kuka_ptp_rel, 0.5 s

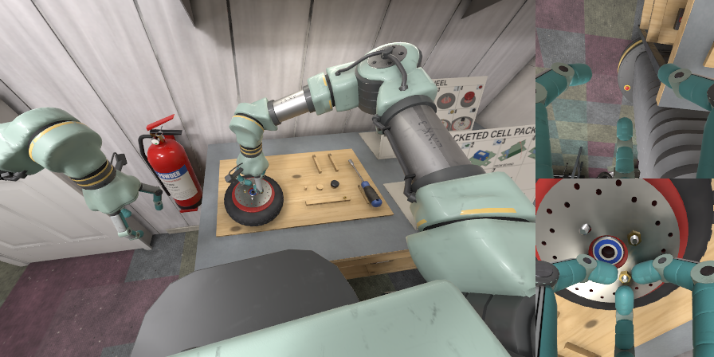R joints 103 17 -118 97 -101 77 -136, 491 -58 75, 0 0 -100, 99 17 0, 16, tips 0 -16 132, 14 8 133, -14 8 132. L joints 98 54 -94 127 -120 108 -19, 393 241 148, 1 0 -100, 54 -84 0, 70, tips 0 43 147, 37 -21 147, -37 -21 147. Torso joints 392. Base. Head -13 49. Camera 102 -16 564, 63 -14 -76, -22 -98 0

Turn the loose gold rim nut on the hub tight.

R: PTP_REL {A1 0.25, A2 -0.12, A3 -0.29, A4 -0.05, A5 0.40, A6 -0.19, A7 -6.33}
R: GRIP(4.0)
R: SET_thumb({thumb_x 0.0, thumb_y 6.4, thumb_z 0.0})
R: SET_index({index_x -6.2, index_y -4.1, index_z 0.1})
R: SET_middle({middle_x 5.2, middle_y -2.7, middle_z 0.0})
L: GRIP(69.9)
